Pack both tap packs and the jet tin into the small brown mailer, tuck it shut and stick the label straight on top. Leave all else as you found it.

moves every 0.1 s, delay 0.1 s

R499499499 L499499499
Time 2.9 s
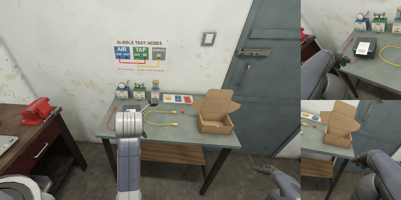C536 R585620297484594531545479587096t515488623i521606624m504606625r487607622l472604602e552639224 L486611352528592528563505423096t515512623i521394624m504394625r487393622l472396602e489629273 E518537

R499497499e500497500 L499497499
R499490499e500491500 L499490499e500491500
R500482499e501483501 L499482499e501483501
R500476499e503480503 L499477499e502478502
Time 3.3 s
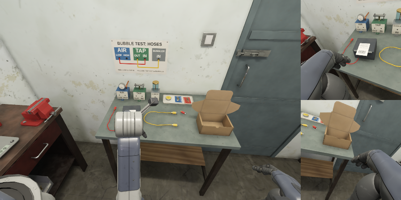C536 R585619297484594531545480587096t515488623i521606624m504606625r487607622l472604602e553640224 L485610352527592528563505422096t515512623i521394624m504394625r487393622l472396602e489630273 E518537

R499474499e505479505 L500474499e503476503
R499476499e504479503 L500476499e503477502
R499479499e500480500 L499480499e500480500
R499485499e494480495 L499485499e495484496
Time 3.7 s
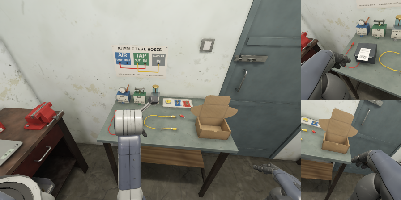C536 R585618297484594531545480587096t515488623i521606624m504606625r487607622l472604602e554640226 L486609352527592528563505423096t515512623i521394624m504394625r487393622l472396602e490629274 E518537

Re493487494 Le495491496
R499499499
hold
hold
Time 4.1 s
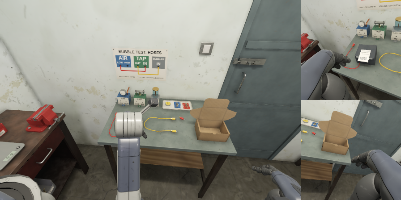C536 R585620297484594531545480587096t515488623i521606624m504606625r487607622l472604602e552639224 L486611352527592528563505423096t515512623i521394624m504394625r487393622l472396602e489629273 E518537

hold
hold
B504499498
B512497495
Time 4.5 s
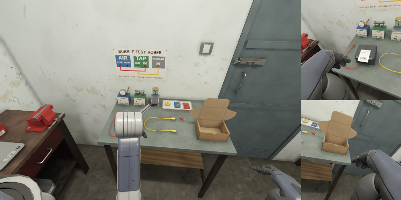C536 R585620297484594531545479587096t515488623i521606624m504606625r487607622l472604602e552639224 L486611352527592528563505423096t515512623i521394624m504394625r487393622l472396602e488629273 E518537

B521494491
B529492488
B536490485
B542488482
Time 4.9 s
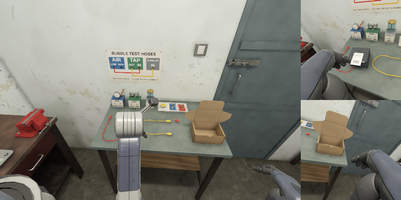C536 R585619297484594531545479587096t515488623i521606624m504606625r487607622l472604602e552639223 L486610353528592528563505423096t515512623i521394624m504394625r487393622l472396602e488629272 E518537

B547486480
B551485478
B555484477
B557483476
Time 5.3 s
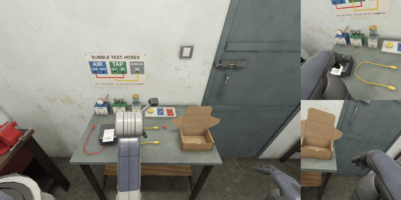C536 R585620297484594531545479587096t515488623i521606624m504606625r487607622l472604602e551639222 L486611353528592528563505423096t515512623i521394624m504394625r487393622l472396602e487629270 E518537

B558482475
B558483475
B557484476
B553484478
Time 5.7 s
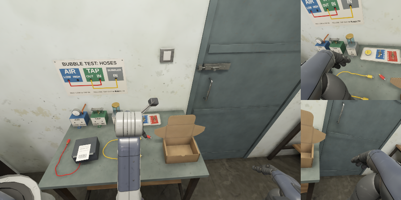C536 R585620297484594531545480587096t515488623i521606624m504606625r487607622l472604602e550639221 L485611352527592528563505423096t515512623i521394624m504394625r487393622l472396602e486629269 E518537

B549485479
B544487481
B538489484
B532491487
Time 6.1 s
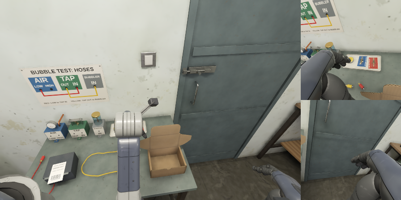C537 R585620296483594531545480587096t515488623i521606624m504606625r487607622l472604602e550639222 L485611352527592528563505423096t515512623i521394624m504394625r487393622l472396602e486629270 E518537

B524494489
B516496493
B507498497
hold
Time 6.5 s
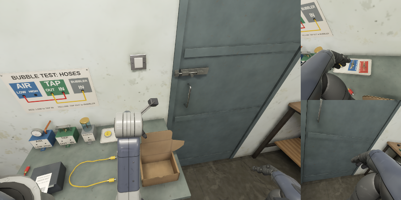C537 R585620296483594531545480587096t515488623i521606624m504606625r487607622l472604602e551639222 L485611351527592528563505423096t515512623i521394624m504394625r487393622l472396602e488629271 E518537

hold
hold
hold
hold
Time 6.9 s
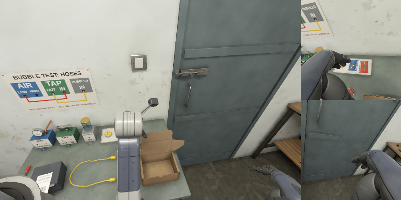C536 R585619297484594531545479587096t515488623i521606624m504606625r487607622l472604602e553639225 L486610352528592528563505422096t515512623i521394624m504394625r487393622l472396602e489629273 E518537

hold
hold
hold
hold
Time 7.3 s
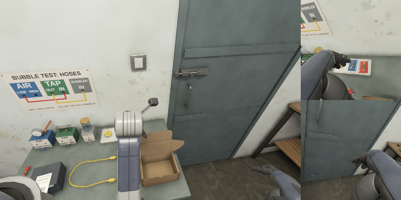C536 R585620297484594531545480587096t515488623i521606624m504606625r487607622l472604602e552639224 L485611352527592528563505423096t515512623i521394624m504394625r487393622l472396602e488629272 E518537

Li499500500m500510500r500504501
Li497500500m500534493r500524499l501512505
Li495500500m501555471r501557481l505543504
Li495500500m502548457r502559455l507562480
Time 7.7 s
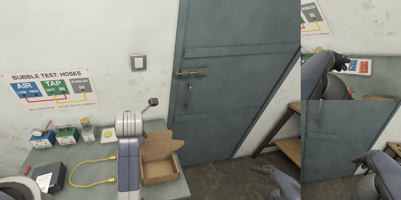C536 R585620297484594531545480587096t515488623i521606624m504606625r487607622l472604602e552639224 L486611352527592528563505423091t515512623i519394624m504419622r487410622l473404606e489629273 E518537

Lm502526462r502537451l505549456
Lm501507480l503521459
Lm500502493
Lm500500495r501500498l500499492
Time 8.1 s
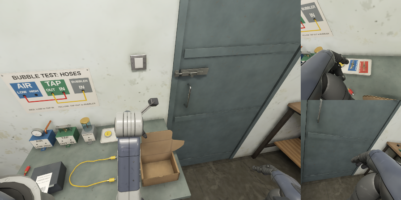C536 R585620297484594531545479587096t515488623i521606624m504606625r487607622l472604602e552639224 L486611352527592528563505423072t515512623i515395624m506456579r489460571l479462566e489629273 E518537

Lr501500498
Ll500499497
Ri499500500m500493500r500499500 Lr500499496
Ri497500500m500467494r500480501l501492504
Ri495500500m501445473r501448487l503463506 Lr500500498
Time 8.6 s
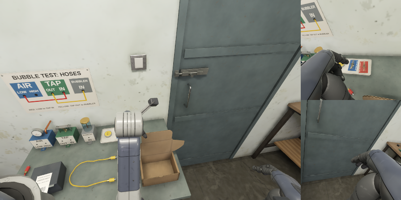C536 R585620297484594531545480587096t515488623i521606624m504605625r487606622l472604602e552639224 L486611352527592528563505423072t515512623i515395624m506456574r490460568l479461560e489629273 E518537

Ri495500500m502450457r502438457l507439486
Rm502473461r502459447l506447460
Rr502487462l504474456
Rm501497492r501499488l500497474
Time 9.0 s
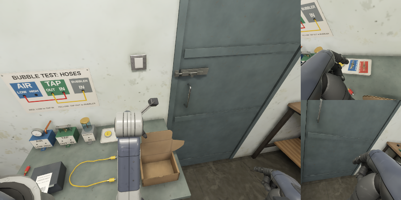C536 R585620297484594531545480587072t515488623i515605624m506545585r489541583l478542589e552639224 L486611352527592528563505423072t515512623i515395624m506456574r490460566l479461560e489629273 E518537

Rm500499495r500500498l500500492
Rm500500496r500500497l501500495
Rl501500496 E501502
Rl501500498 E508518
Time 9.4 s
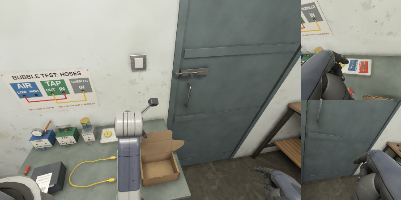C536 R585620297484594531545480587072t515488623i515605624m506543575r490540569l479538562e552639224 L486611352527592528563505423072t515512623i515395624m506456574r490460566l479461560e489629273 E518537

Rl500501499 E519544
E529566
E530569
E522549
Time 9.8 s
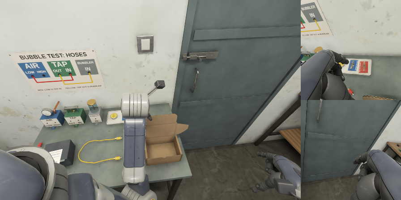C545 R589617292486594532551480584072t515488623i515605624m506543574r490540566l479539560e552636222 L494608354529592526558505419072t515512623i515395624m506456574r490460566l479461560e491626275 E521545

hold
hold
hold
hold
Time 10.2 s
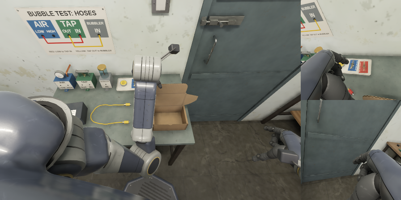C555 R594614288488594533557480579072t515488623i515605624m506543574r490540566l479539559e551633220 L503605357531592524551505414072t515512623i515395624m506456574r490460566l479461560e495623277 E526555

hold
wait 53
L496493506501507503500t500495502i500505502
L493487513503514506500t500491502i500509502
L491487516504516507500t500489501i500509501
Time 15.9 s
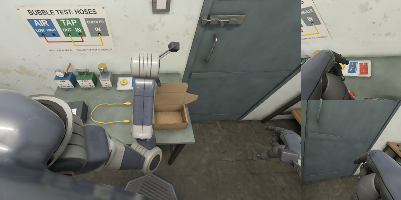C555 R594614288488594533557479579072t515488623i515605624m506543574r490540566l479539559e551633220 L502603359530593523545507411068t515510624i515397625m506456574r490460566l479461560e495622279 E526555

L492490516504516508500t500495500
L493496514503516508500t500497500i500504500
L495502513503516507500t500496500i500505500
L496509513504516507500
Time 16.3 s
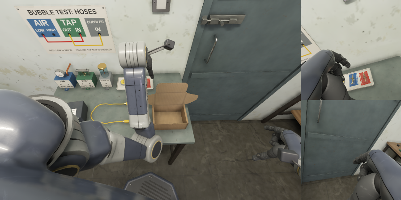C555 R594614287488594533557479579072t515488623i515605624m506543574r490540566l479539559e551633220 L499600366524595520520516403055t515501625i515406625m506456574r490460566l479461560e496620287 E526555

L497514513504516507500t500496500i500504500
L497517512504516507500t499500500i500501500
L498518512504516507500t500494500i500507500m500500499r500499499l500500499
L498518512503516507500t500498500i500502500m500501500r500499500
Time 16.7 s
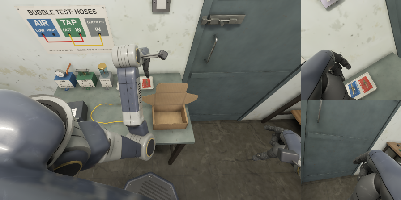C555 R594614287488594533557480579072t515488623i515605624m506543574r490540566l479539559e551633220 L498607372518596520493522403049t515498625i515411625m506456574r490460566l479461560e491623288 E526555

L498518513503516507500t500496500i500505500
L498518513504516507500t501488500i501512500m500500497r500500498l501500498
L498518512504516507500t500501500i500501500m500499500r500501500l501500500
L498518511503516507500t500501500i500496500l500500501
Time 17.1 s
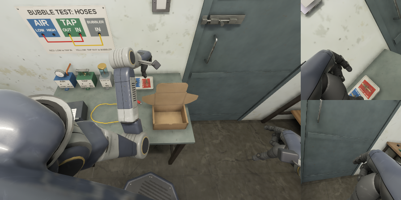C555 R594614287488594533557480579072t515488623i515605624m506543574r490540566l479539559e551633220 L497615378512597521466524409035t516489625i516421626m506457573r490459565l479461558e486625289 E526555

L498517512503516507500t499503500i499494500m500500502
L498517512504516507500
L499518512504516507500t500498500i500501500
L499518512504516507500i500504500
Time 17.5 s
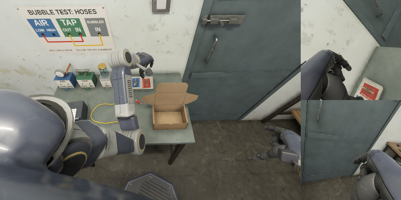C555 R594614287488594533557479579072t515488623i515605624m506543574r490540566l479539559e551633220 L497623384507597524442523422041t515491625i515415626m506456574r490460566l478461560e482625292 E526555

L498517512504516507500t501491499i501511499m500500497r500499498l501500498
L498518512504516507500t500500499i500501500m500500499r500499500l501500500
L498518512503516507500t500491499i500508499m500500498r500499499l500500499
L498518512503516508500t500501500i500496500m500500502r500500501l500500501e500495512
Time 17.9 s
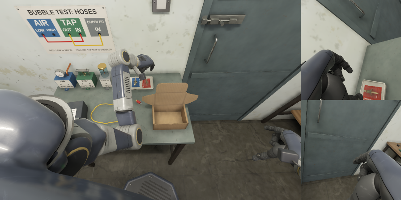C555 R594614287488594533557479579072t515488623i515605624m506543574r490540566l479539559e551633220 L496632390503596528423519440033t515487624i515421625m506456573r490460565l479461559e480624296 E526555

L498518512504516508500i500499500
L498518511504516507500t500502500
L498517511504516507500
L498517512503516507500t500499500
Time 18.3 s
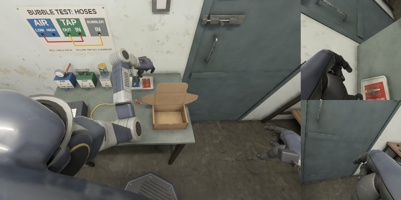C555 R594614287488594533557480579072t515488623i515605624m506543574r490540566l479539559e551633220 L495640396499595532408512462033t515486624i515421625m506456575r491460566l479461559e479622301 E526555

L498518512503516507500
L498518512504516507500t500495500i500505500m500500499
L498516511504514507500t500499500i500502500m500500499
L498509506502509504500t500495500i500504500
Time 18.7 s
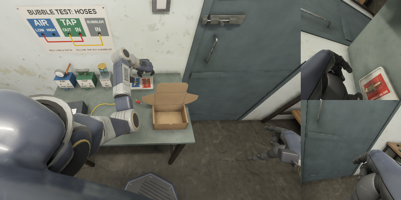C555 R594614287488594533557479579072t515488623i515605624m506543574r490540566l479539559e551633220 L494648402497593538401503486029t515484624i515423625m506456574r491460566l479461559e476619308 E526555

Lt500501500i500499500m500500501
Lm500500501
hold
hold
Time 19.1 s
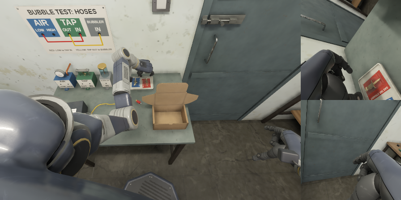C555 R594614287488594533557479579072t515488623i515605624m506543574r490540566l479539559e551633220 L494650403497592539400501491029t515484624i515423625m506456575r491460566l479461559e475617310 E526555

L500500499
hold
hold
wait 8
L500518506
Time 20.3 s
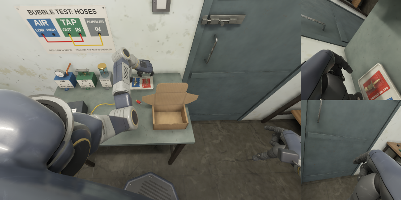C555 R594614287488594533557479579072t515488623i515605624m506543574r490540566l479539559e551633220 L494650403497592539400501491030t515484624i515423625m506456575r491460566l479461559e475617310 E526555

L500536513
L499538513
L499532510501499500500
L499526504
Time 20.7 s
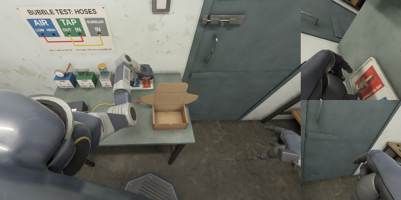C555 R594614287488594533557480579072t515488623i515605624m506543574r490540566l479539559e551633220 L494664408497592538400501491030t515484624i515423625m506456575r491460566l479461559e474616313 E526555

L499519500
L500509498
hold
hold
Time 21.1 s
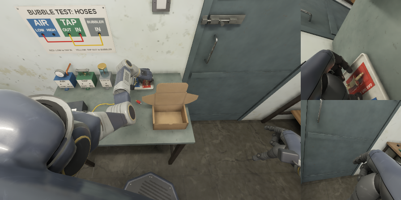C555 R594614287488594533557479579072t515488623i515605624m506543574r490540566l479539559e551633220 L494671409497592539400501490030t515484624i515423625m506456575r491460566l479461559e473615314 E526555

hold
hold
hold
hold
L499499498
hold
hold
hold
L500499499
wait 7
Lt500495500i500505500
hold
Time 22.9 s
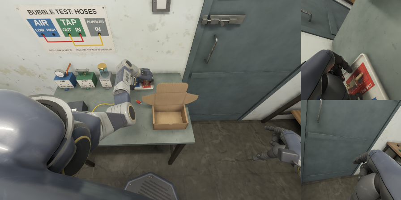C555 R594614287488594533557479579072t515488623i515605624m506543574r490540566l479539559e551633220 L494671408497592539400501490030t515484624i515423625m506456575r491460566l479461559e473616314 E526555

Li500505500
Lt500496500i500505500
Li500505500
Lt500496500i500502500
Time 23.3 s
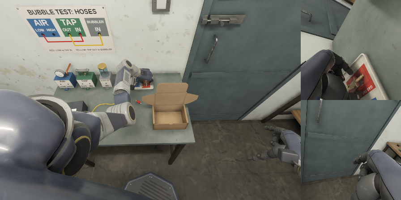C555 R594614287488594533557479579072t515488623i515605624m506543574r490540566l479539559e551633220 L494671408497592539400501490022t515479624i515428625m506456575r491460566l479461559e473616314 E526555

Lt500497499i500503499m500500499
Lt500493498i501508498m500500497r500500498l500500498
L500499499t500488498i501513497r500500497
Lm500500497l501500497
L500495499t501488498m500500497r500500497
L500484499i501512497m500500497r499500497l501499498
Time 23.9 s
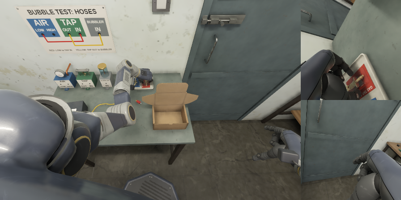C555 R594614287488594533557480579072t515488623i515605624m506543574r490540566l479539559e551633220 L494670408497592539400501490019t515477624i515430625m506456571r491460563l479461557e473616314 E526555

L500475499t501488497m500500497l500500498
L500471499m500500497r500500497l500500498
L500474499
L500485499m500500497r500499497l500499498
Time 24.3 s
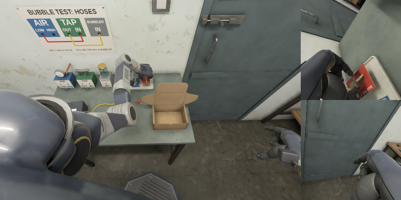C555 R594614287488594533557479579072t515488623i515605624m506543574r490540566l479539559e551633220 L494660408497592539400501490019t515477624i514430625m506456567r490460560l479460554e473616313 E526555

hold
Lm500500497l500499498
hold
Lm500499498r500499499
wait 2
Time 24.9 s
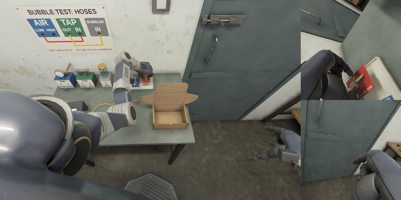C555 R594614287488594533557480579072t515488623i515605624m506543574r490540566l479539559e551633220 L494658408497592539400501490019t515477624i514430625m506456563r490459557l478459552e474615314 E526555

Li502512498r499499499l500499499
hold
hold
hold
hold
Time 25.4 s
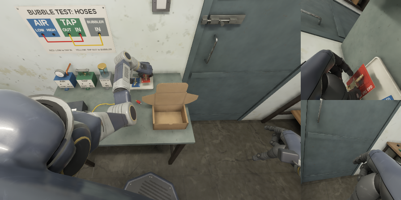C555 R594614287488594533557479579072t515488623i515605624m506543574r490540566l479539559e551633220 L494658408497592539400501490019t515477624i515430625m506455562r489458556l478458551e474615314 E526555

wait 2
L493493480500493500500e506513480
L486487461500486500500
L483484452500484501500
L482483451500483500500
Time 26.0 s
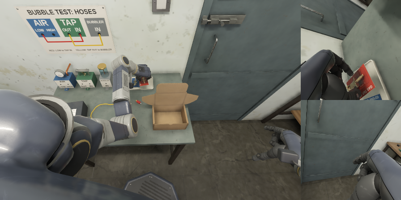C555 R594614287488594533557480579072t515488623i515605624m506543574r490540566l479539559e551633219 L490655397491592538403501477019t515477624i515430625m506455562r489458556l478458551e475621304 E526555

L482484451500482500500
L482484452499482500500
L482484452499482500500
L482484452499482500500
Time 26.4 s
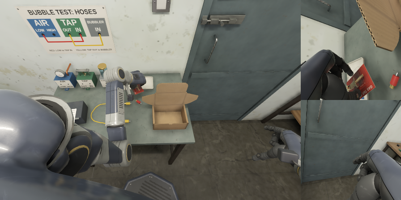C555 R594614287488594533557480579072t515488623i515605624m506543574r490540566l479539559e551633220 L483648379483592536411501455019t515477624i515430625m506455562r489458556l478458551e470631283 E526555

L484484451499482500500
L486484451499483500500
L495486453500483500500
L507488454500482500500
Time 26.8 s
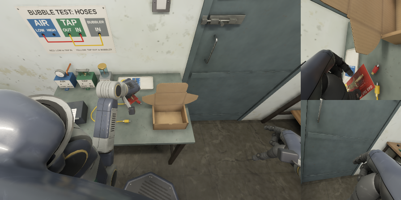C555 R594614288488594533557480579072t515488623i515605624m506543574r490540566l479539559e551633220 L474640356473592528428500430019t515477624i515430625m506455562r489458556l478458551e459633264 E526555

L519490456499482500500
L528492458499482500500
R500500500 L535496466499482500500t499488498i502513497r500499500
L540499476499482500500
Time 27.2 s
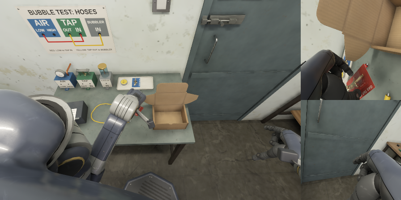C555 R594614288488594533557479579072t515488623i515605624m506543574r490540566l479539559e551633221 L484637337467592520450501414019t515477624i515430625m506455562r489458556l478458551e446631255 E526555

L545504489500482501500
L550507500500482501500
L552508506500482500500
L552509507500483500500t502488498
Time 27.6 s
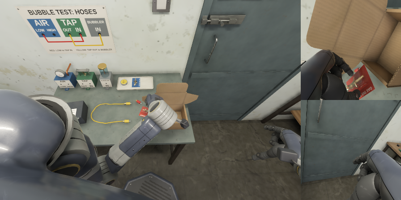C555 R594614288488594533557479579072t515488623i515605624m506543574r490540566l479539559e551633220 L504639333462592510475500403019t514477624i515431625m506455562r490457556l478458551e458633267 E526555

L552510507500483500500
L550509508500483499500e552486519
L533505505500489499500
L512502501
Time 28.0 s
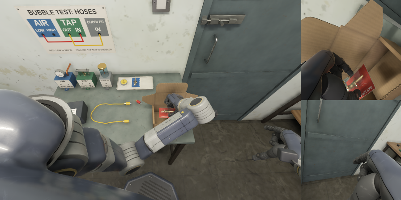C555 R594614288488594533557480579072t515488623i515605624m506543574r490540566l479539559e551633220 L524643336460592501499500400019t515477624i515431625m506455562r490457556l478458551e481629278 E526555

hold
L497500499500500499500
hold
hold
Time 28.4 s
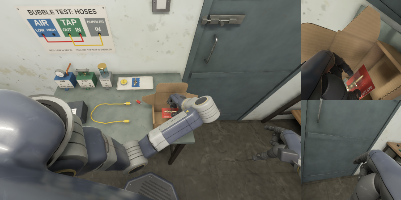C555 R594614288488594533557479579072t515488623i515605624m506543574r490540566l479539559e551633220 L528643336461592500502501400019t515477624i515431625m506455562r490457556l478458551e484628279 E526555

hold
hold
hold
hold
hold
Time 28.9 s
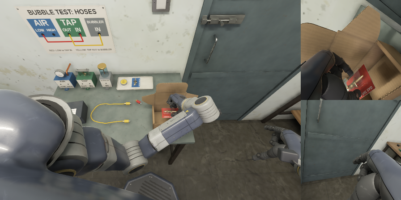C555 R594614288488594533557480579072t515488623i515605624m506543574r490540566l479539559e551633220 L527643336461592500502500400019t515477624i515431625m506455562r490457556l478458551e484628279 E526555

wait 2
L498518502
L497536505
L496542506
L497539505
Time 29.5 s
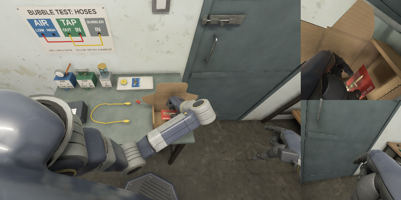C555 R594614288488594533557480579072t515488623i515605624m506543574r490540566l479539559e551633220 L527651338461592499502500400019t515477624i515431625m506455562r490457556l478458551e481629278 E526555

L497533503
L498526502t502488497i501512497
L499519501
L499514500t501491498i501509498
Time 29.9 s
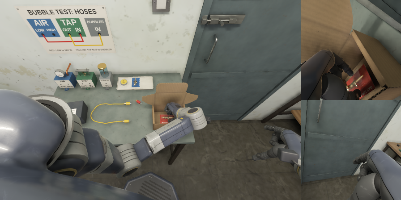C555 R594614288488594533557480579072t515488623i515605624m506543574r490540566l479539559e551633220 L526666339461592499502500400019t515477624i515431625m506455562r490457556l478458551e478630277 E526555

L499508499t500497500i501503500
Lt499501500i500499500
Lt499502500i500498500
Lt499503500i500497500
